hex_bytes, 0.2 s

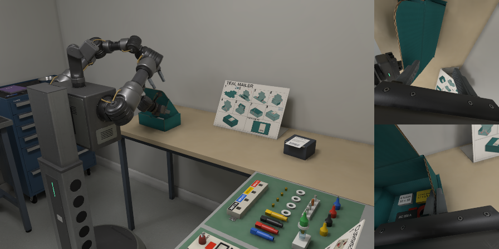R -142 639 1855, 56 48 68, 77 0 -64, 2. L -194 485 1957, 40 91 4, 62 -31 72, 77. Base. Camera 1607, -1 37 93, 100 3 0

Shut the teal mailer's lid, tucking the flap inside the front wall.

800800800800800800FFF80D74B8638187F47BC4C7800800800
